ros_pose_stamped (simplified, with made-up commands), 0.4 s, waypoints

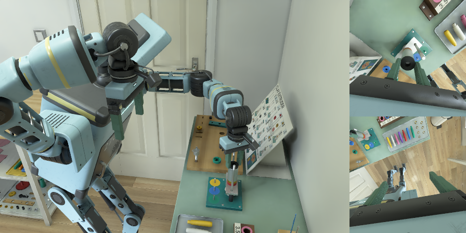R 327 -281 509, 0 0 -100, 0 -100 0, 110. L 573 39 168, 0 0 -100, -79 -62 0, 36. Base. Camera 633 -846 904, -27 81 -52, 95 30 -2
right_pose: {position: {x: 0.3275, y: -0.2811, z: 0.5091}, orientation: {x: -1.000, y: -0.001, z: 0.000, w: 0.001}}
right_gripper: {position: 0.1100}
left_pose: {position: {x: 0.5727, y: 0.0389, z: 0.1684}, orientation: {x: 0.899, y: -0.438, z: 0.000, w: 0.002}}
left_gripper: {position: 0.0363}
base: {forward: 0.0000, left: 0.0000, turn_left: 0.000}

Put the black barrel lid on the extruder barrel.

right_pose: {position: {x: 0.3277, y: -0.2813, z: 0.5089}, orientation: {x: -1.000, y: -0.001, z: 0.000, w: 0.000}}
left_pose: {position: {x: 0.5729, y: 0.0386, z: 0.1670}, orientation: {x: 0.899, y: -0.438, z: -0.004, w: 0.000}}
left_gripper: {position: 0.0513}
base: {forward: 0.0000, left: 0.0001, turn_left: 0.000}
